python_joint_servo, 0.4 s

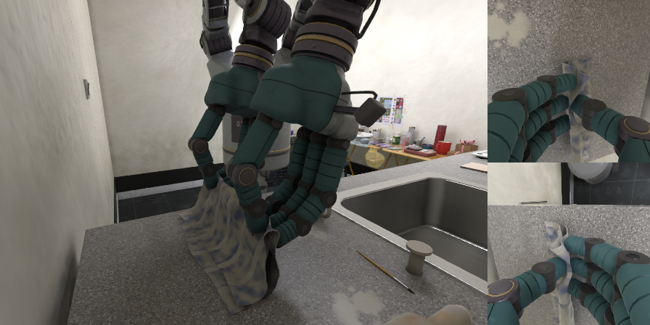R joints -32 70 -5 73 -41 49 -76, 782 144 99, 23 -22 -95, -67 68 -32, 0, tips 0 -17 232, 37 5 233, 0 11 235, -37 2 234. L joints 9 60 -6 65 3 41 117, 919 285 98, 23 -23 -95, 65 -69 32, 0, tips 0 17 232, 37 0 233, 0 -11 235, -37 -4 233. Torso joints 267. Camera 1263 364 288, -91 -31 -28, -32 95 0
right.servo_j([-0.559, 1.223, -0.094, 1.282, -0.723, 0.862, -1.324])
right.gripper.move(0.000)
right.move_thumb(0.000, -0.017, 0.232)
right.move_index(0.037, 0.005, 0.233)
right.move_middle(0.000, 0.011, 0.235)
right.move_ring(-0.037, 0.002, 0.234)
left.servo_j([0.162, 1.039, -0.111, 1.131, 0.052, 0.721, 2.043])
left.gripper.move(0.000)
left.move_thumb(0.000, 0.017, 0.232)
left.move_index(0.037, 0.000, 0.233)
left.move_middle(0.000, -0.011, 0.235)
left.move_ring(-0.037, -0.004, 0.233)
torso.move(0.267)

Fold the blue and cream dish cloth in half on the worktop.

right.servo_j([-0.713, 1.326, -0.201, 1.305, -0.801, 0.836, -1.113])
right.move_thumb(0.000, -0.007, 0.228)
right.move_index(0.037, 0.005, 0.232)
right.move_middle(0.000, 0.003, 0.232)
right.move_ring(-0.037, 0.001, 0.233)
left.servo_j([0.368, 1.005, 0.060, 1.289, 0.143, 0.537, 1.819])
left.move_thumb(0.000, 0.008, 0.228)
left.move_index(0.037, 0.000, 0.232)
left.move_middle(0.000, -0.003, 0.232)
left.move_ring(-0.037, -0.003, 0.232)
